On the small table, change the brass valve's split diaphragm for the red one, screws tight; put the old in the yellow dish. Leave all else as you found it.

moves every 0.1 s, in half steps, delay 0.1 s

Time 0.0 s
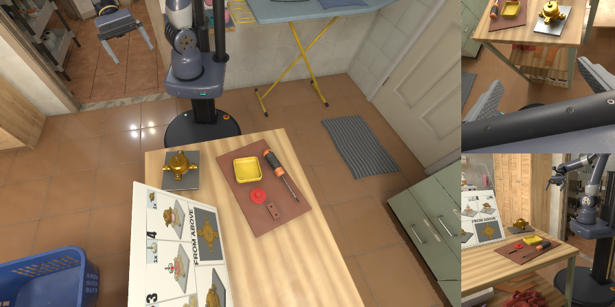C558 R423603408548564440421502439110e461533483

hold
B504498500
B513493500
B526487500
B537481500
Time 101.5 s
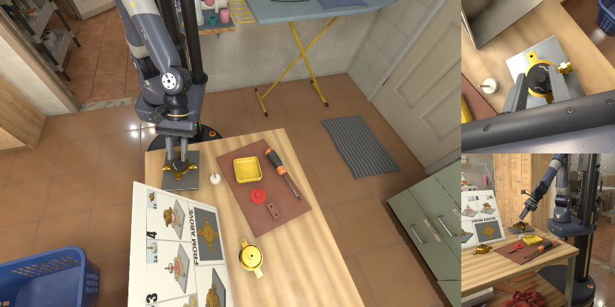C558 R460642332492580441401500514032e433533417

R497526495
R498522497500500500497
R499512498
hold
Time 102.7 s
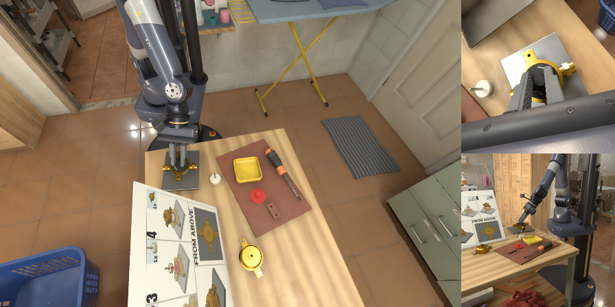C558 R459647331492580441401500513020e436535411

hold
R498498501499500498497
hold
R498500501500500500497
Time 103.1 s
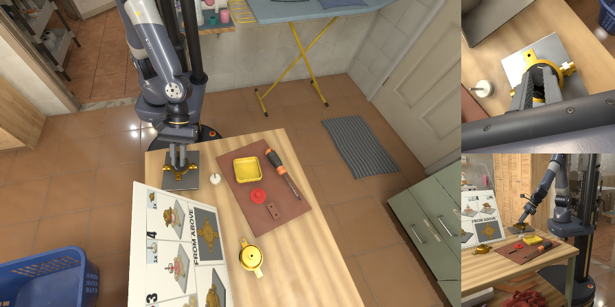C558 R459647331492580441401500513017e436535411

R498500501500500500497
R498498501500500500497
R498498501500500500497
R499500498500500500497
R499500498500500500497
R498496501500500500497
R498484501
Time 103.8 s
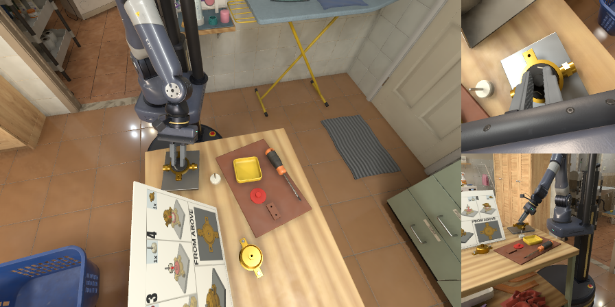C558 R459647331492580441401500513017e436535411

R503470500
R524464503500498500497
R553466507500498500497
R582482509500496500497
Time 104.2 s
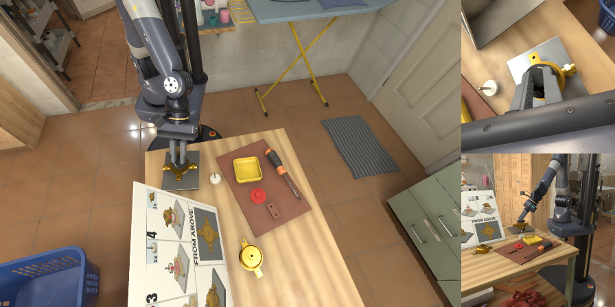C558 R460643331492580441401500513017e434534415

R600496511500494500497
R611502513500494500497
R613502511500494500497
R611502513500494500497
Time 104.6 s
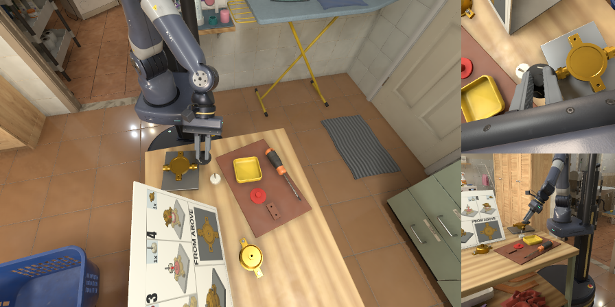C558 R483640333494580441400500509017e442536413

R607502513499494498497
R596502511500494497497
R579502508
R555500505500496500497
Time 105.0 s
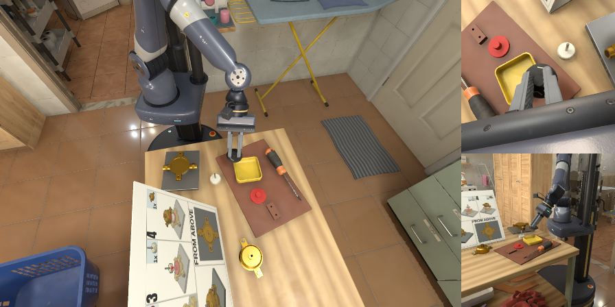C558 R505640336496580440400500506017e455540409

R537500504
R517500503
hold
hold
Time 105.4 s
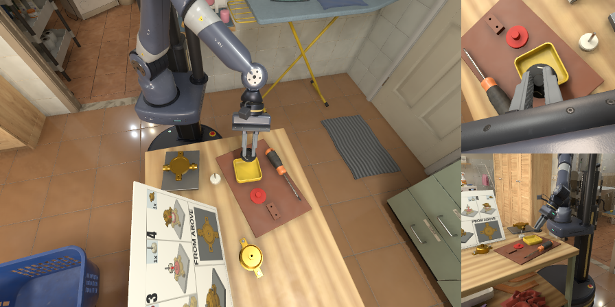C558 R516641337497580441400499504017e460543408

hold
hold
R498508490
R498518480
R497534471
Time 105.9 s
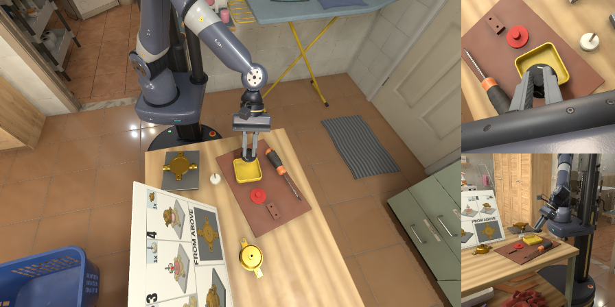C558 R516642336498580440400500504017e461544408

R495544469499500498500
R496546481
R498536494
R497526500
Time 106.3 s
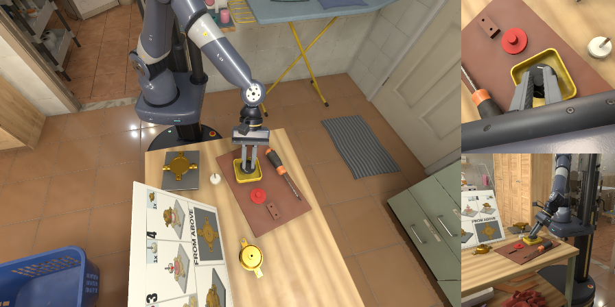C558 R516651330498580440400500504017e465548402

R497516502
R498506501
R498500501500500500515
hold
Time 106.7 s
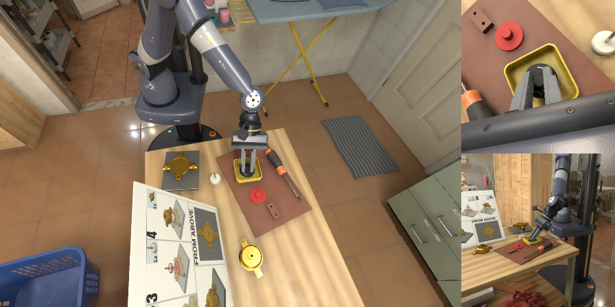C558 R516655330498580440400500504017e467549401

hold
hold
hold
hold
R500486503499500498500
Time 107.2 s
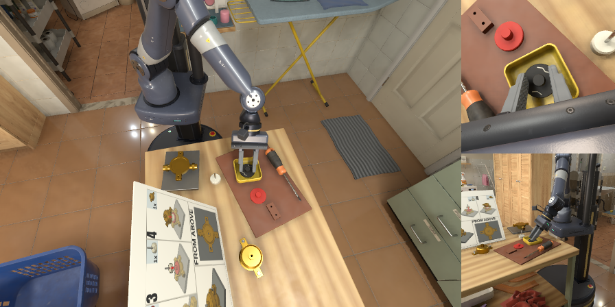C558 R516655330498580440400500504032e467549401

R500470503497500495500
R501452504495500493500
R504440499494500492503
R514442475497502495500
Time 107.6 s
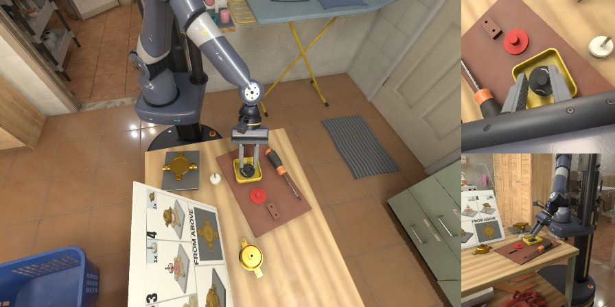C558 R516649330500579439400503504032e464547404

R526454450500506500500
R530474442502508506500
R525488448503506508500
R517496459501504504500
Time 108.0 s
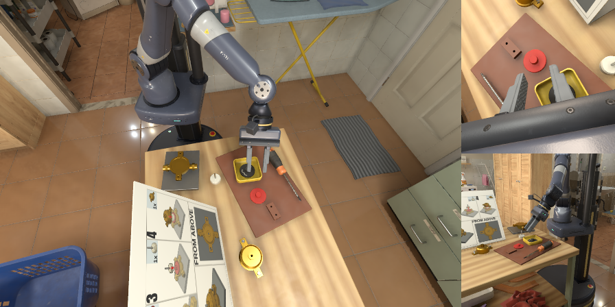C558 R521639322498578438400503507035e465548401

R511498473500504503500
R505498489
hold
hold
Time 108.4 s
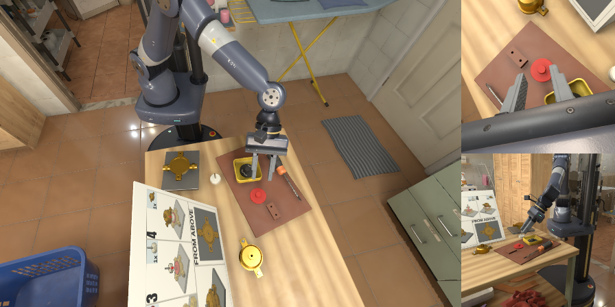C558 R524639315494579439401500510035e469552397

R498498501
hold
R498496501
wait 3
R498510494
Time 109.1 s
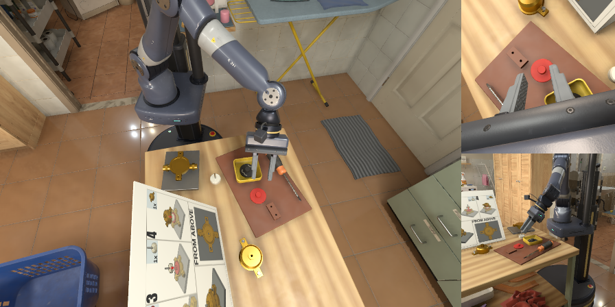C558 R524638315494579439401500510035e468552397

R496522488
R496534481
R496542476500500500497
R495540479
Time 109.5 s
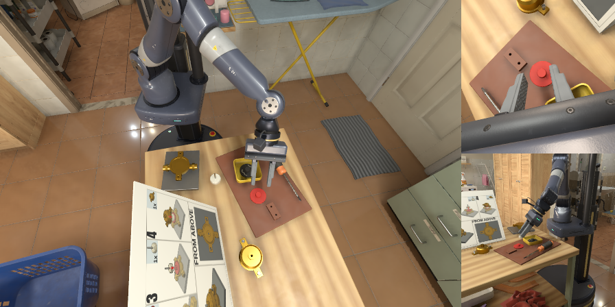C558 R524644312494579439400500510035e470555395

R497532485
R499528491
R498528494
R498524497
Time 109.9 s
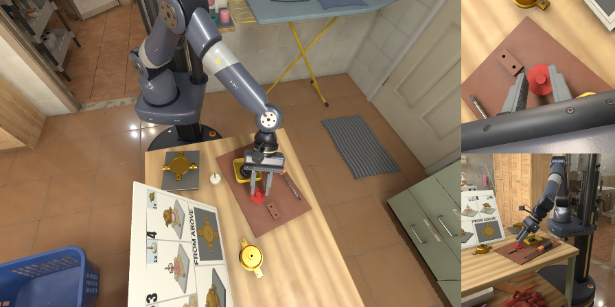C558 R524652309494579439401500510032e473559391

R498520497
R497510500500500500497
hold
R498498501500500500497
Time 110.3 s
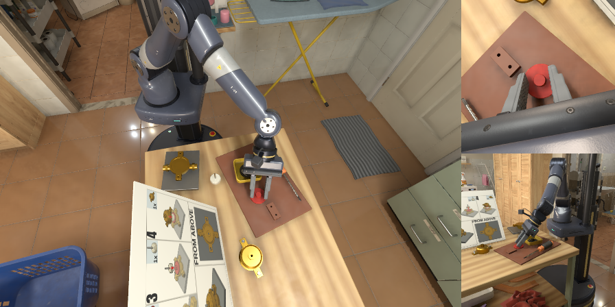C558 R523656308494579439401500510029e474561389

R498498501500500500497
hold
R498498501500500500497
hold
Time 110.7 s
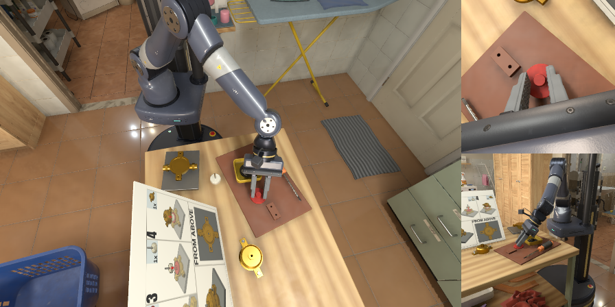C558 R523656308494579439401500510023e474561389

R498498501500500500497
hold
R498498501500500500497
hold
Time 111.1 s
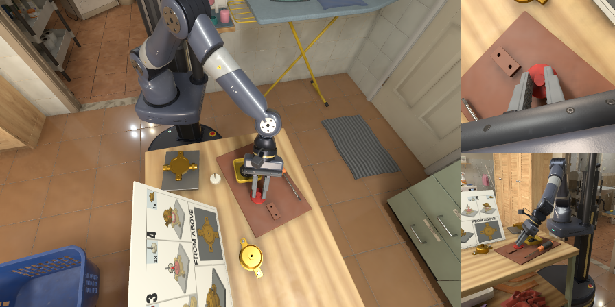C558 R524656308494579439401500510020e474561389

R498500501500500500497
hold
R498500501500500500497
R498498501500500500497
R498498501500500500497
R498500501500500500497
R498500501499500498497
R498500501500500500497
R498496501
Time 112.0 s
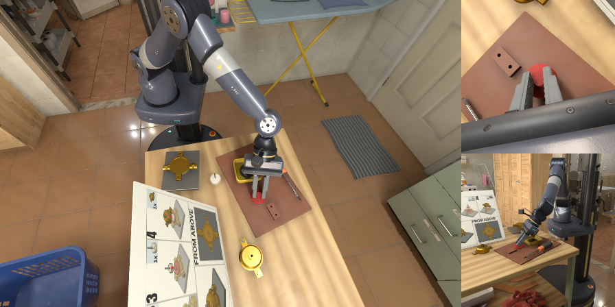C558 R524656308494579439401500510017e474561389

R498484501502500499497
R498466501499500498497
R497444500499500498497
R494434502500500500497
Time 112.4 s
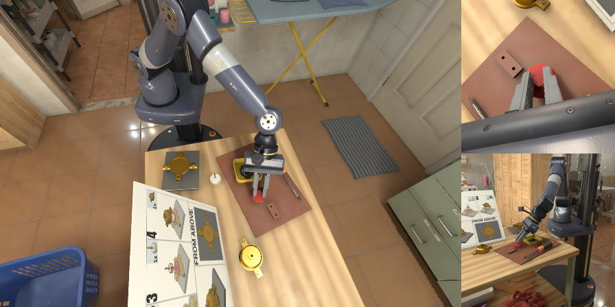C558 R524651308494579439401500510017e473560390

R471438511500500500497
R446454521500500500497
R419476530500502500497
R400494535500502500497
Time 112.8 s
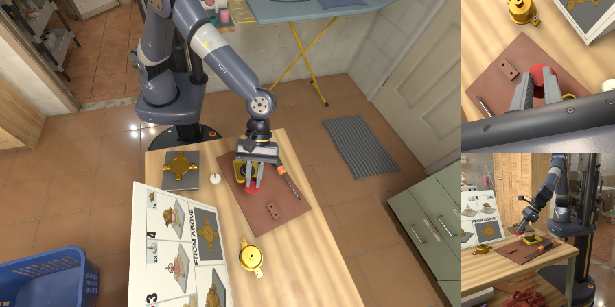C558 R515639311494579439401500510017e466552395

R393502538500502500497
R393502538500502500497
R394502540500502500497
R395502539501502502497
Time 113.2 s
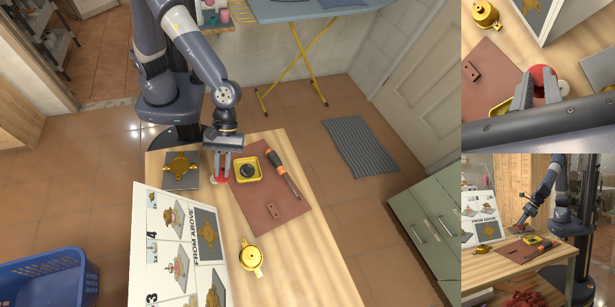C558 R492640319494579439401501511017e452542402

R394504537501502502497
R399504537500504500497
R409502534500504500497
R425500528500502500497
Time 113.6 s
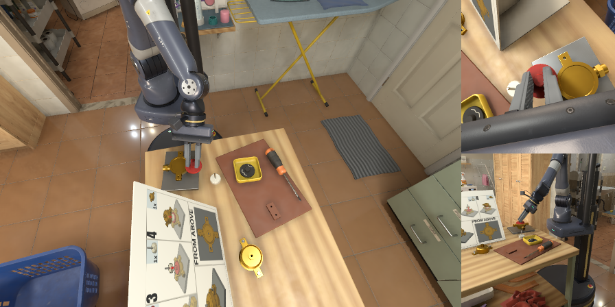C558 R470641327492579439401501513017e440536410

R443500520501502502497
R462500512
R482500505500500500497
hold
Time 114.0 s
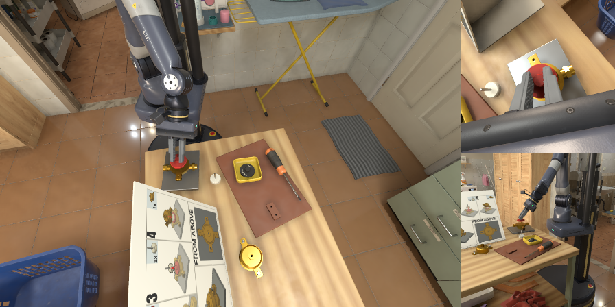C558 R459641331492579439401500514017e433533416

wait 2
R500500500500500500497
R498500501500500500497
R498508501500500500497
R499516498500500500497
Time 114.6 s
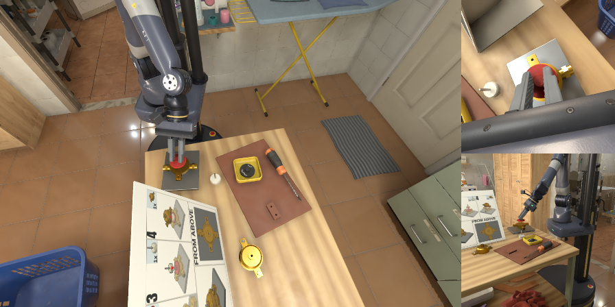C558 R459641331492579439401500514017e433533416

R499518498
R498516501500500500497
R498516501500500500497
R498514501500500500497
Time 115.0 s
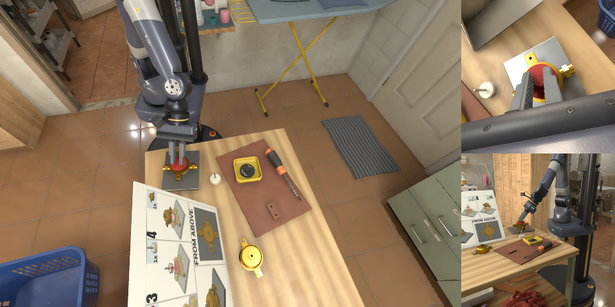C558 R459645331492579439401500514017e435534413

R498508501500500500497
R498502501500500500518
hold
hold
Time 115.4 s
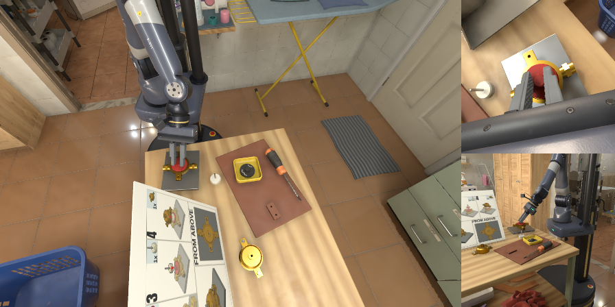C558 R459647331491579439401500514022e436535411

hold
hold
hold
R500482503496500498500
R501462504491500494500
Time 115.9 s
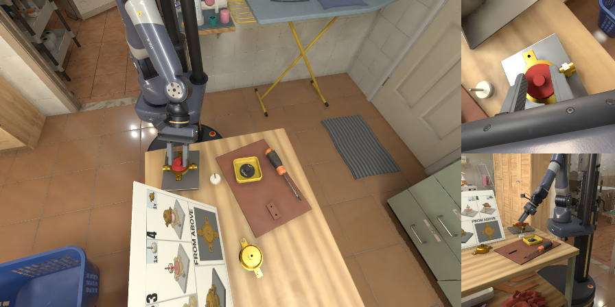C558 R459647331491579439401500514035e436535411

R503440505487498492500
R512428504486500490520
R548446498491510491500
R585474492501520494500
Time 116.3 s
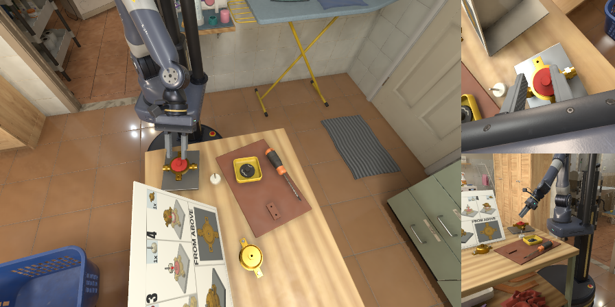C558 R461635332496574433401506513039e430532421

R602498489509528499500
R602510492510532500500
R583530496512532504500
R559544498513530505500
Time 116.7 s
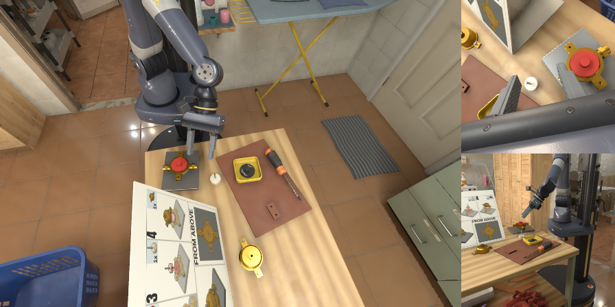C558 R479633330486576436405508530055e443536413

R536540499512524504500
R523528501509516503500
R508512501
hold
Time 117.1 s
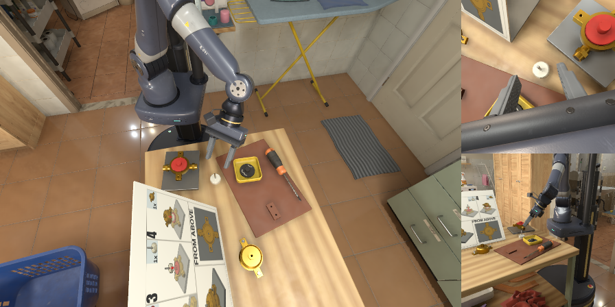C558 R492641330471581449414500550055e457543404

hold
hold
R495510493
R491522487
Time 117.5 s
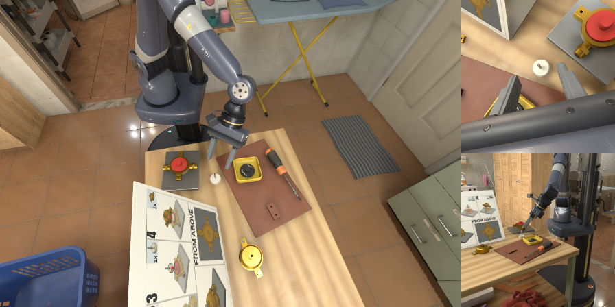C558 R492642330471581449414500550055e457543403

R487534482
R485542479500500500497
R487540482
R491534487500500500497
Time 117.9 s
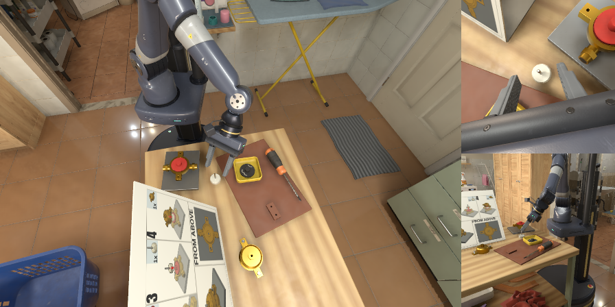C558 R490649326470581450414500550054e460546399

R494530495499500498497
R495528496499500498497
R495524496
R496520498
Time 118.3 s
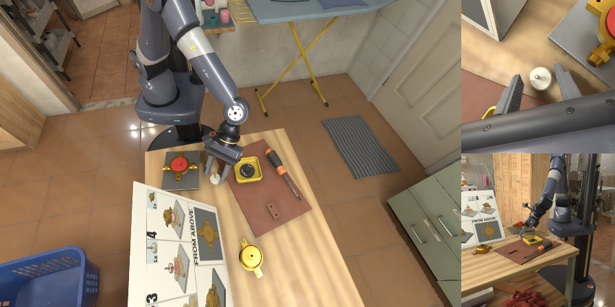C558 R489657324471581449414500551048e462549395

R497512500
hold
hold
R498498501500500500497
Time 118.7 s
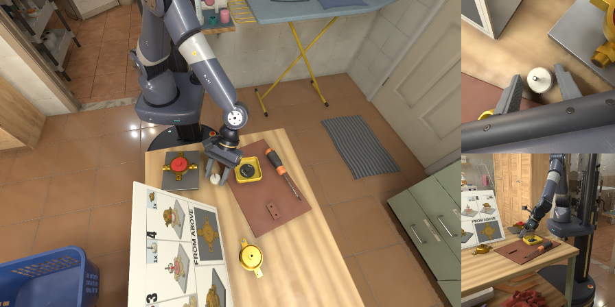C558 R488660323471581449414500551048e463551394

hold
R498498501500500500497
hold
R498498501500500500497
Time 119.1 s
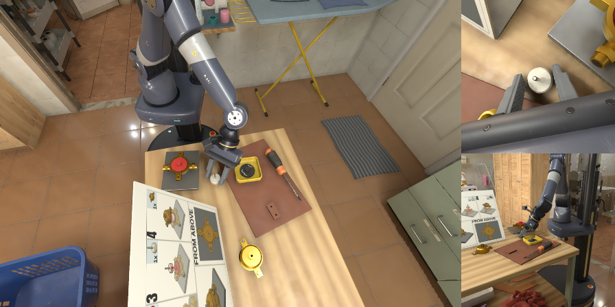C558 R488660323471581449414500551042e463551394

hold
R498498501500500500497
hold
R498498501500500500497
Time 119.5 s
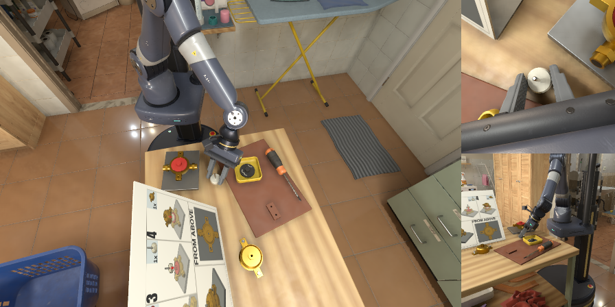C558 R488659323470581450414500551036e463551394

hold
R498500501500500500497
R498500501500500500497
R498500501500500500497
R498500501500500500497
R498500501500500500497
R498496501500500500497
R498482501500500500497
R498464501499500498497
R498444501499500498497
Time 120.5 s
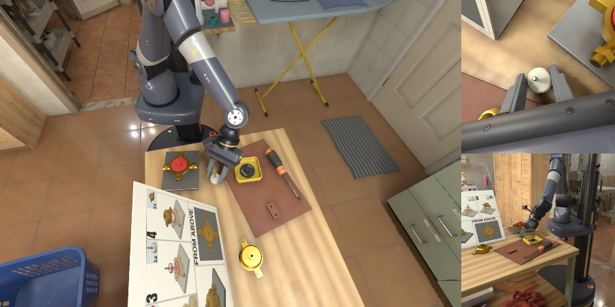C558 R488658323470581450414500551035e463550394

R496428501500498500497
R479430505500492500497
R455442512500484500497
R425468518500472500497
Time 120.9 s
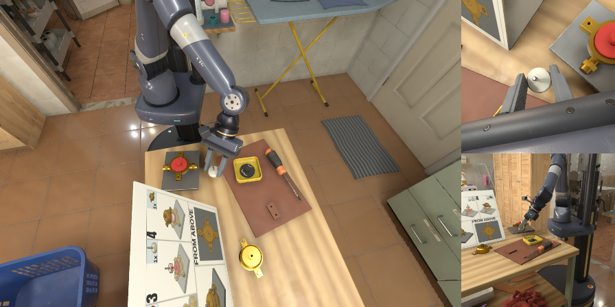C558 R487644324472581448412500548035e456544400

R405494525500464500497
R406504526500466500497
R420504524500470500497
R444502517500478500497
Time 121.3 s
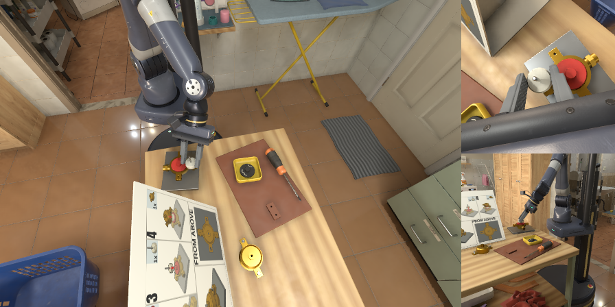C558 R468641328485581443403500526035e439536411

R464500511500486500500
R481500504
hold
hold
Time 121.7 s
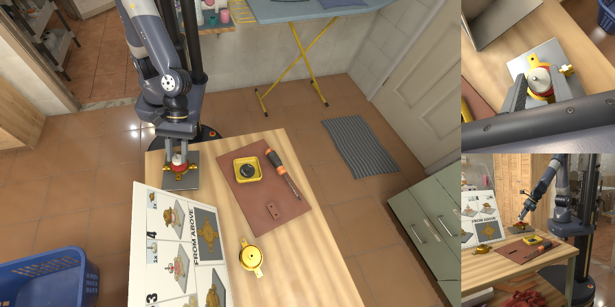C558 R460641331492581442401500514035e433533416

hold
R498508501500498500500
R498516501
R498518501
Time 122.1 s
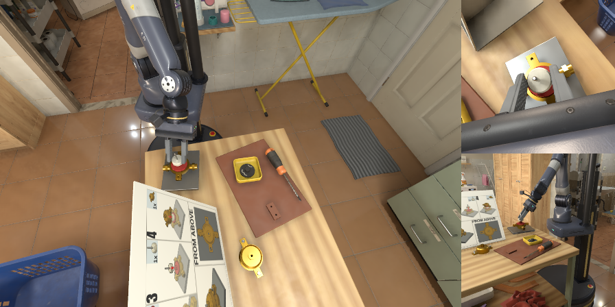C558 R459643331492581442401500513035e433534415

R498516501
R498514501
R498512501
R498508501
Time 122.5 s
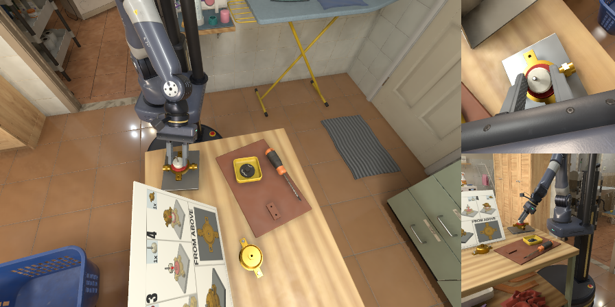C558 R459646331492581442401500514035e435534412

R498502501500500500520
hold
hold
hold
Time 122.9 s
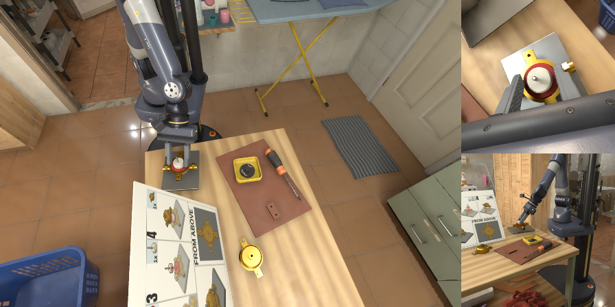C558 R459647331492581442401500513050e435535412

hold
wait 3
R498484501496500498500
R501466502492500496500
R507444503488498494500
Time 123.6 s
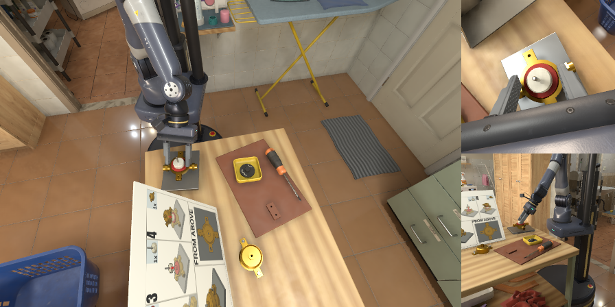C558 R459646331493580441401501513055e435534413

R518434497487496492525
R546452478493490497500
R575478457500484503500
R591498446505480507500
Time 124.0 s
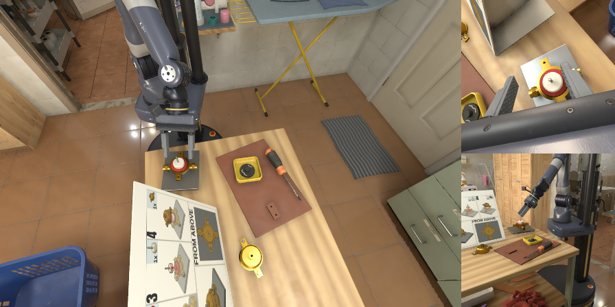C558 R465634329498576435401506509069e431533420

R595508444507480510500
R595512444506482508500
R595510444506482505500
R590510440505482504500
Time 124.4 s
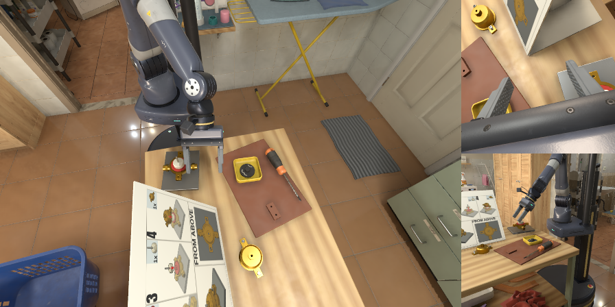C558 R486635317502579438400499495080e443538406

R581510431504482502500
R566510417503484500500
R548510405500488497500
R538510398499490496500
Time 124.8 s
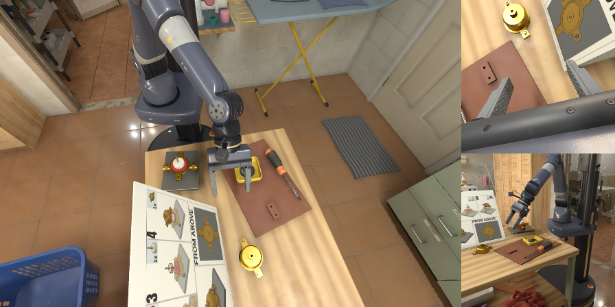C558 R504638301508581442402497482080e454547393

R532508399499492496500
R525506410500494497500
R519504426500494497500
R514502446498496497500
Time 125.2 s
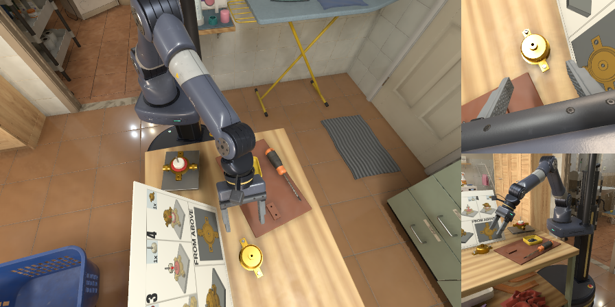C558 R512640280513582444403499476080e460560378

R509500467498498497500
R501498484499498498500
R498498494
hold
